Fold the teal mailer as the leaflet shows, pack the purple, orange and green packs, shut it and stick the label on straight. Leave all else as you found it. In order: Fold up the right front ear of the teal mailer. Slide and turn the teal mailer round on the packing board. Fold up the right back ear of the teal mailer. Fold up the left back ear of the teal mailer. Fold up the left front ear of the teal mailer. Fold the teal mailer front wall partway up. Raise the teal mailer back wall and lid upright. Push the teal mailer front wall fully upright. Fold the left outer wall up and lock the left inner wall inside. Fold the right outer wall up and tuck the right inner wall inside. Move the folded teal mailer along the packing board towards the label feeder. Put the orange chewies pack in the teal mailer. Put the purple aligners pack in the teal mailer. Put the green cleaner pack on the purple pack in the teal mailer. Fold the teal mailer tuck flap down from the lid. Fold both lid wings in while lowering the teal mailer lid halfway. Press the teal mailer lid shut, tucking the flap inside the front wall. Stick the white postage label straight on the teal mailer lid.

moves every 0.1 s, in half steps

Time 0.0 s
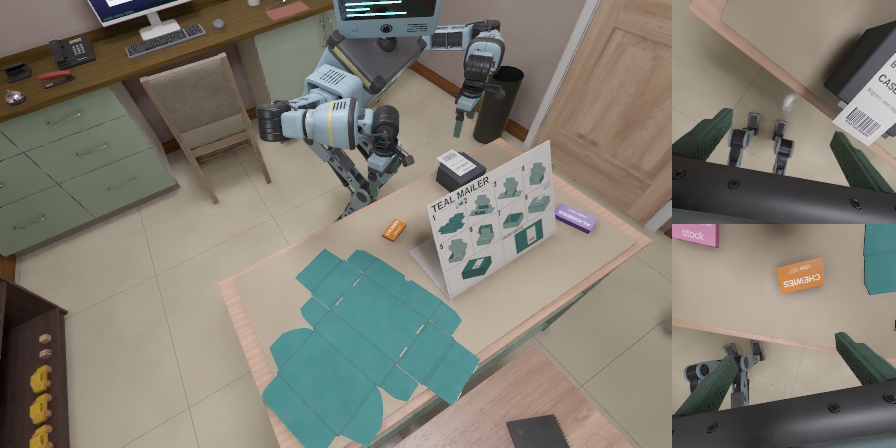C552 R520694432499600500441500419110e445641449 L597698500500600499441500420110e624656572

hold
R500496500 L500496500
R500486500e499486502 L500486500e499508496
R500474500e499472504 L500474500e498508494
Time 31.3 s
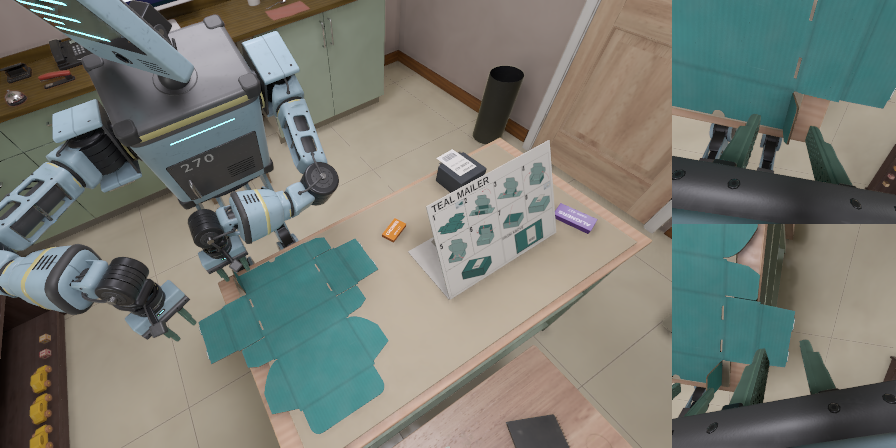C552 R394690320510599493437500422029e314627335 L411706367501600499413500451059e476663409

R557534475508530506485 L590472505502500501523e585448517
R561538472508532506500 L597482506e579476533
R561536472508532506486 L597484506500500500523e570486540
R557538475508532506500 L595484506e567486543
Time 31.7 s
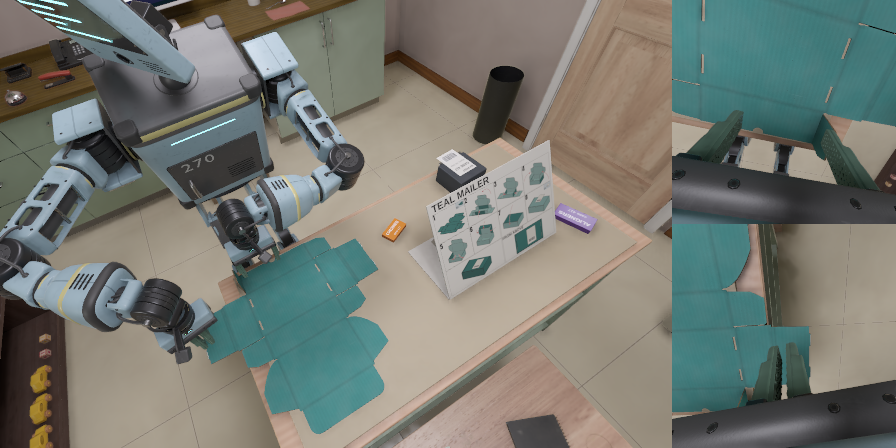C552 R407698314503600497421501439000e331631332 L432700368500600500413500451096e493655415

R556532475508530506500 L588486506
R533522485505518503500 L555492504
R511506495 L519496501
hold
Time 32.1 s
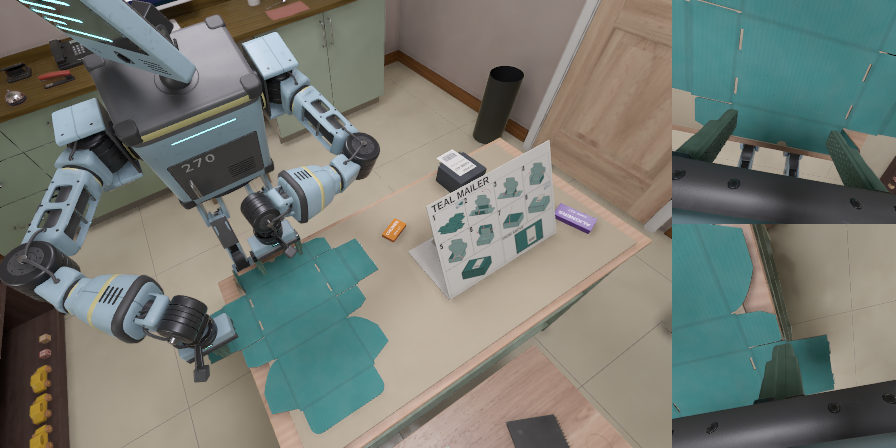C552 R415703310500600500413501451000e342634332 L444698369500600500413500451100e502653421

hold
hold
hold
R502500499
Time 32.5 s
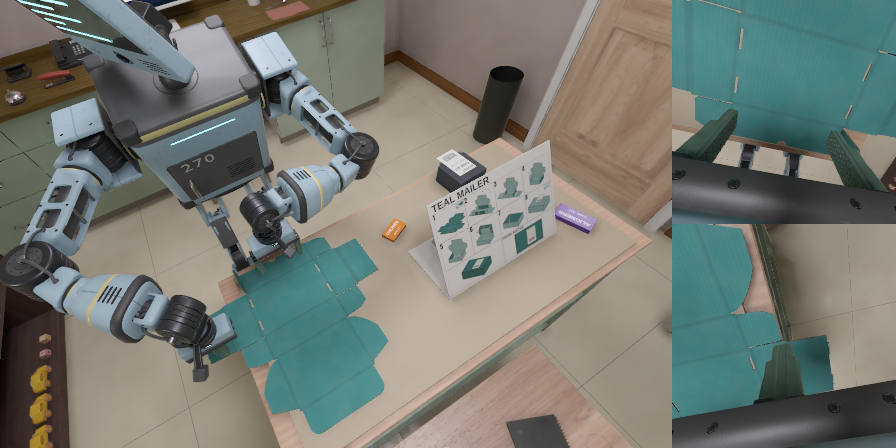C552 R415703310501600500413501451000e342634332 L444698369500600500413500451100e501653421

hold
hold
hold
R497532503 L514538490
R493566504500502500500 L530576482
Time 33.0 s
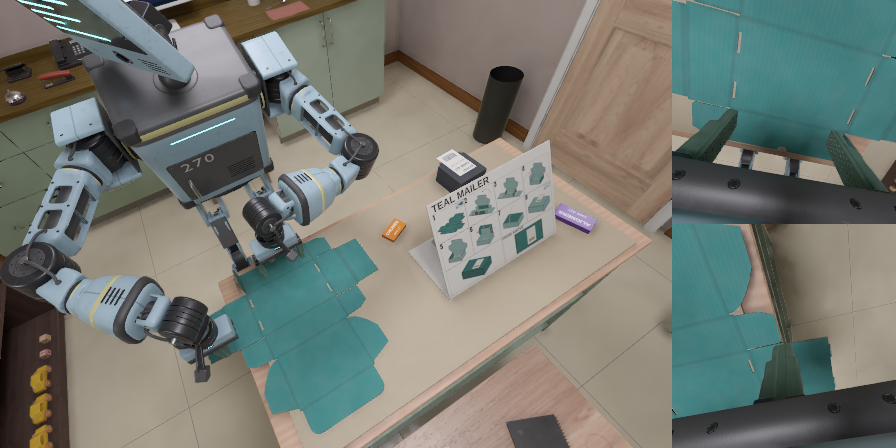C552 R414707311501600500413501451000e342635332 L446704368500600500413500451100e501655421

R491582504e505534503 L536590480502502499500
R495574503 L534584479
R495568503 L523576486
R494562502500502500500 L514566492
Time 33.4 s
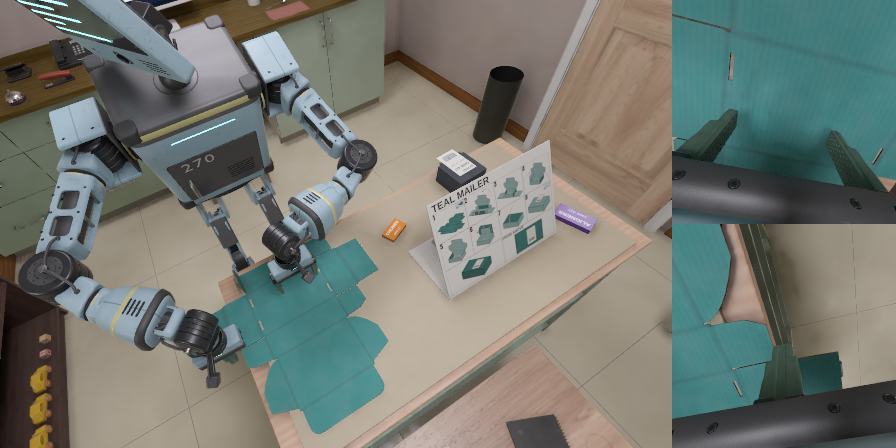C552 R413723312501600500413501451000e343643333 L453722364500600501413501451100e500662425

R496554501 L507556496e493518506
R500546500 L502546499e495514503
R502528499 L500526500
hold
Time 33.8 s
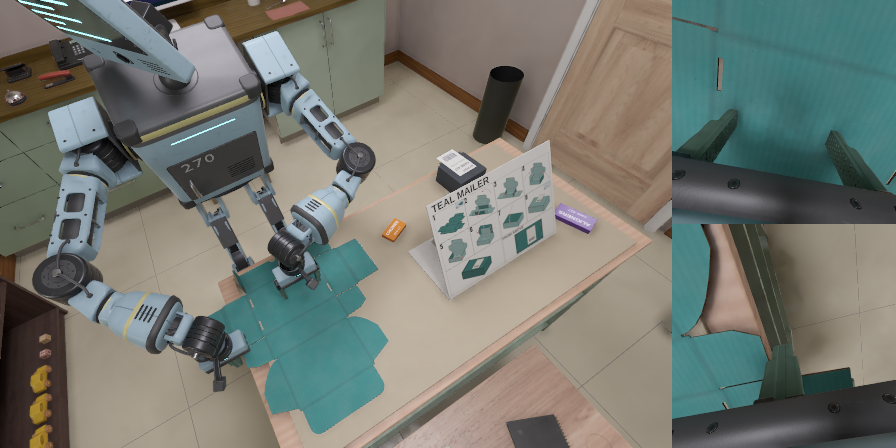C552 R413731312501600500412501452000e345648334 L453728363500600500413499451100e499665425

L500510500
hold
hold
hold
R499500498
hold
R499500498
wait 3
L500516500
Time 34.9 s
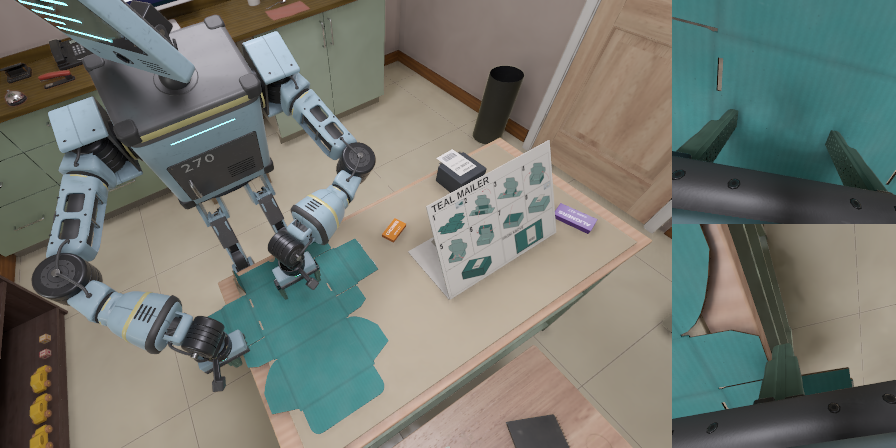C552 R413731312501600500412501452000e345648334 L453728363500600500413499451100e500665426

L500520500
L500524500
hold
hold
R504502499 L501526502
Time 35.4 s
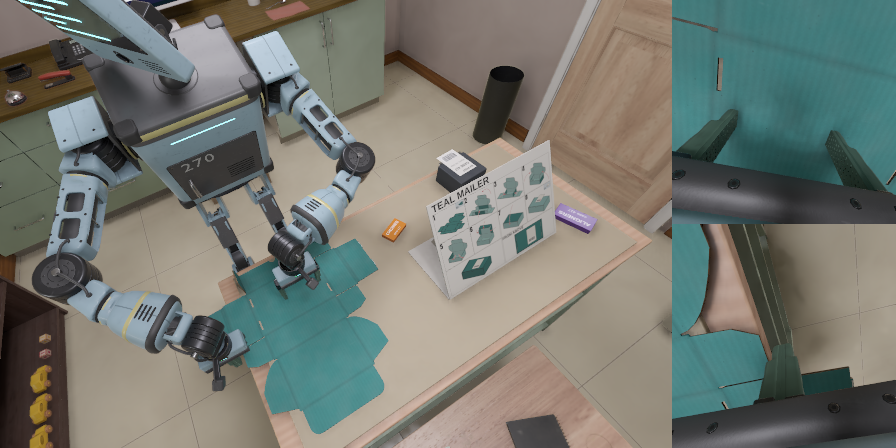C552 R413731312501600500412501452000e345648334 L453728363500600499413499451100e499665426

R511504501
R513506503
R509504502
hold
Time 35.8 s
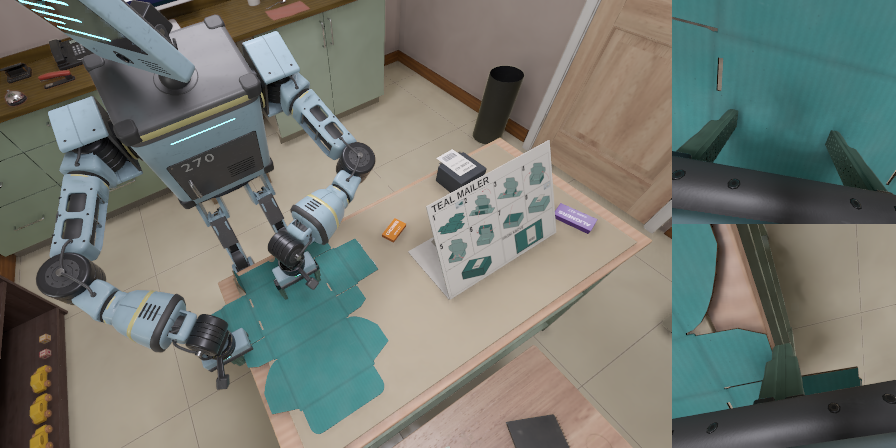C552 R414732313501600500412501452000e346649335 L453728363500600499413499451100e499665426

R504500499
R506500498
R506502500
R506502498
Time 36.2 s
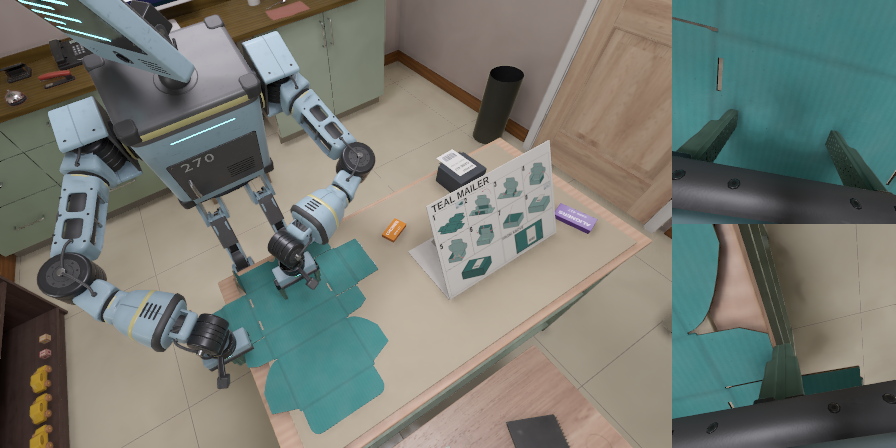C552 R415732313500600500412500452000e347649335 L453728363500600499413499451100e499665426

R506502498500500500500
hold
hold
R506486500495500495500
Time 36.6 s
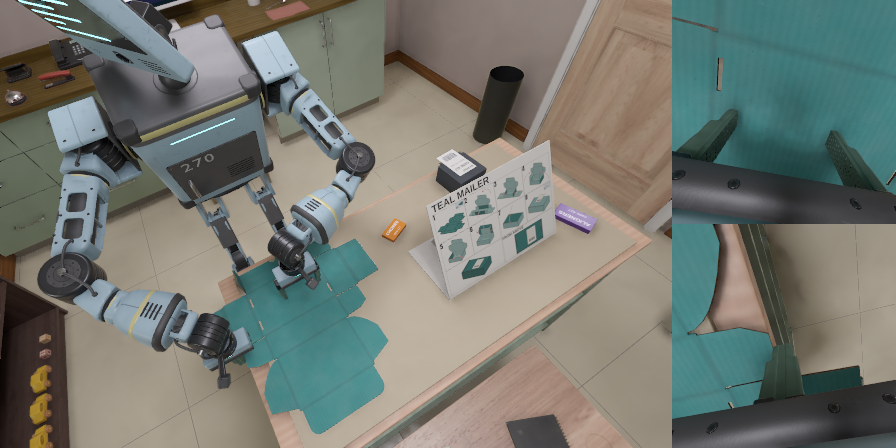C552 R415731313500600499412500452000e347649335 L453728363500600499413499451100e499665426

R506474500487500491500
R508472500483500484500
R510476499482502478500
R511478501485502473500
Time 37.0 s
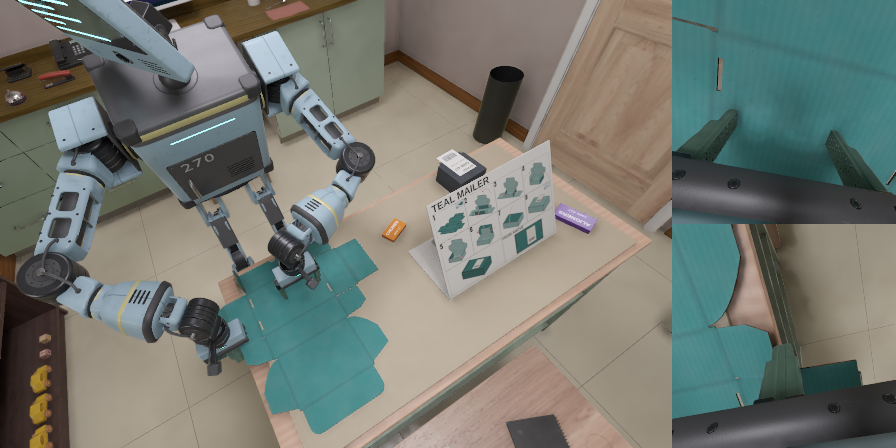C552 R416726314513598487412505452000e339646334 L453728363500600499413499451100e499665426

R513480501492502469500
R513482503502500468500
R516484504512500468500e458502505
R523486509517500469500e469504506
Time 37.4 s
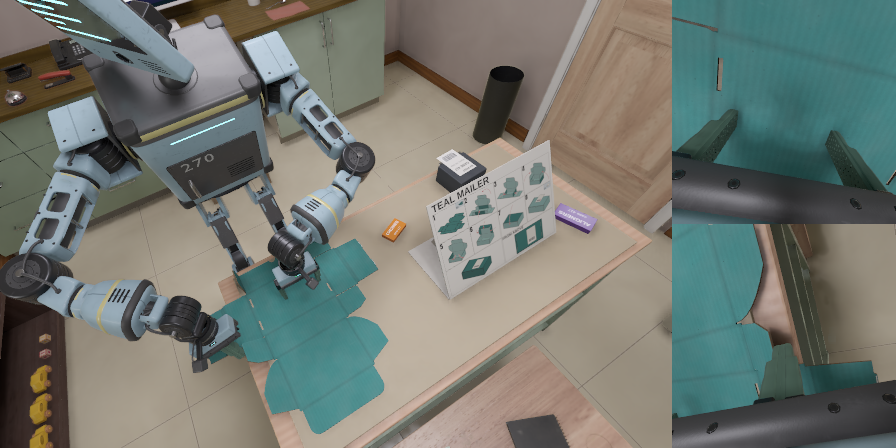C552 R418722315533594489415524453000e328646334 L453728363500600499413499451100e499665426

R530490513517500469500e479512506
R540494519518498473500
R549494522520496480500
R564496533523492494500
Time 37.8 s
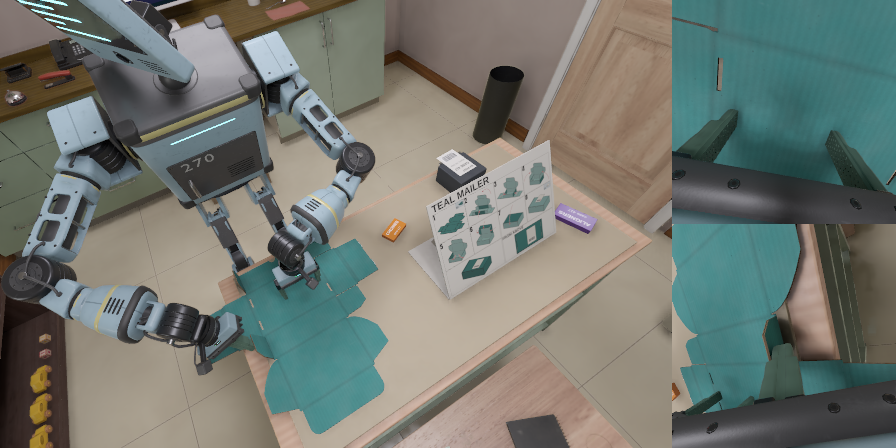C552 R428719320551586504423548458000e327649335 L453728363500600499413499451100e500665426

R572506539523488510500
R570522538519486518500
R558536530513488519500
R541542522508494514500
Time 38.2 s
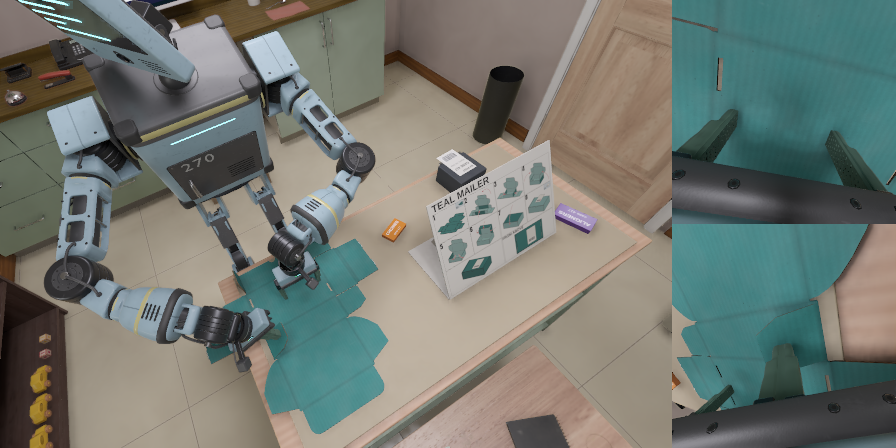C552 R441724328539590519421543456000e347653336 L453728363500600499413499451100e499665426

R531538515506498507500
R516524506
hold
hold
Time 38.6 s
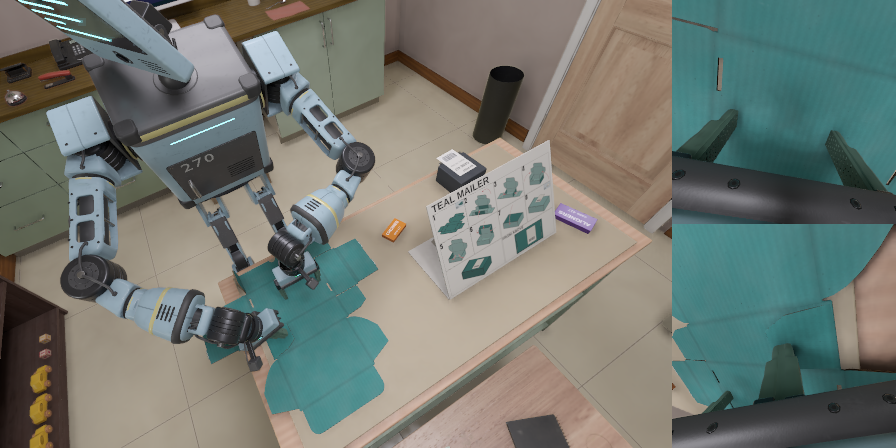C552 R444728329537591520420542457000e353655338 L453728363500600499413499451100e499665426

L505502503
L516478504502500499478
L546454502
L576444499500500500461
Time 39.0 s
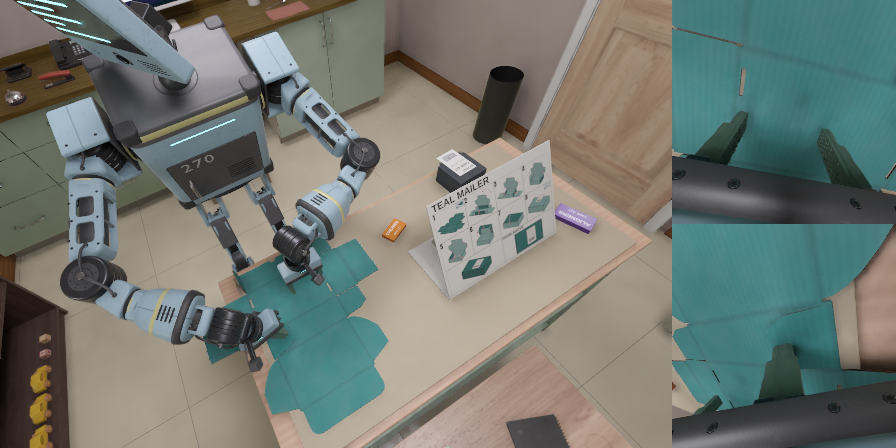C552 R444728329537591521420542457000e353655338 L460722364500600500413500451072e503663427

R503500503499500502500 L592452497
R504492507497500505510e507482496 L594464494502500499467e538464525
R505474519492498510507 L593478490
R502460532490498517520 L582492491500500500490
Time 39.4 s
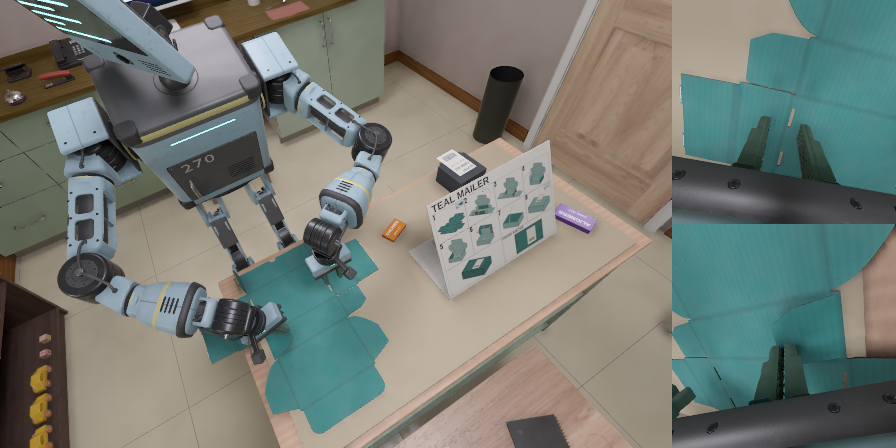C552 R445723332531593517419536454005e355652337 L480715362500600500413500451031e511656433

R493470551486500526500 L550498495
R483484562483500529530 L522502498500500500493
R476492566485500529500 L516508498
R475498564488500524533e528474503 L526514497500500500486
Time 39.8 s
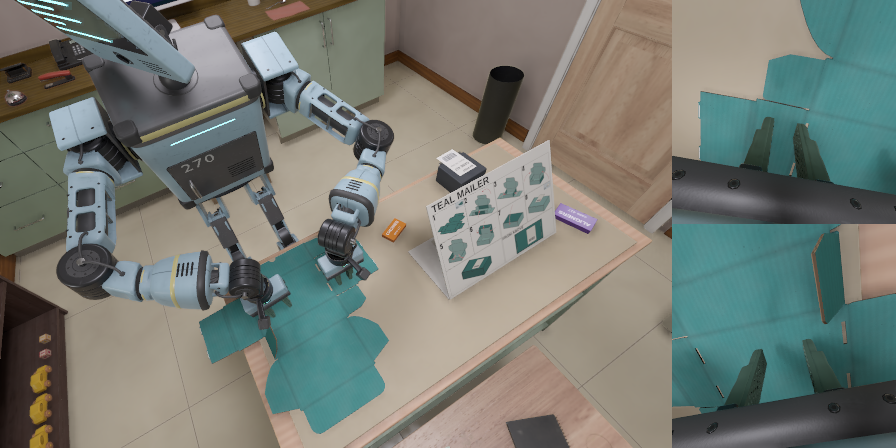C552 R441720346511599506413513452049e360644336 L487716362500600500412500452017e513655435

R479506561490500519500 L545522497
R481512555493500514529 L557528496502500499490
R483522548496500509500 L555538496
R485534539496500509500 L544544495
